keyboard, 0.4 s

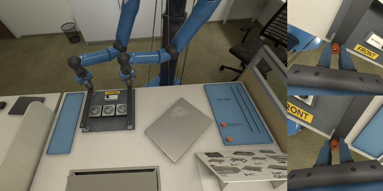R -424 755 606, 1 100 0, -74 1 -67, 22. L -144 754 617, 0 100 0, -94 0 -33, 22. Base. Camera 1598, -5 83 56, 100 6 0

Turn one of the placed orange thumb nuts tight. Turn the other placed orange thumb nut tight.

R> e45 x22 L> e45 x22
